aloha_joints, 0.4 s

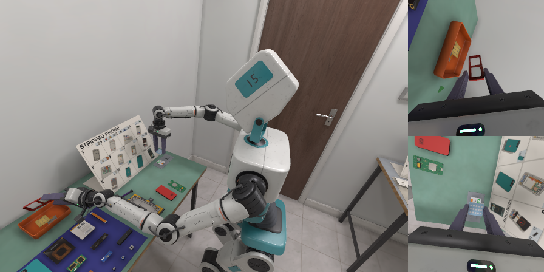R joints 97 12 -95 50 -83 91 -45, 604 -117 105, 0 0 -100, 99 -11 0, 44. L joints 50 19 -19 51 -5 -27 -33, 832 389 99, 94 21 -26, 15 44 88, 47. Torso joints 276. Base. Camera 89 710 807, 24 -82 -51, -94 -33 9
[0.875, 0.332, -0.330, 0.890, -0.095, -0.467, -0.578, 0.37, 1.686, 0.210, -1.657, 0.876, -1.443, 1.596, -0.792, 0.35, 0.276, 0.000, 0.000, 0.000]

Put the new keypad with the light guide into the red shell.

[0.895, 0.384, -0.435, 0.892, -0.034, -0.466, -0.701, 0.33, 1.686, 0.210, -1.657, 0.876, -1.443, 1.596, -0.792, 0.33, 0.276, 0.000, 0.000, 0.000]
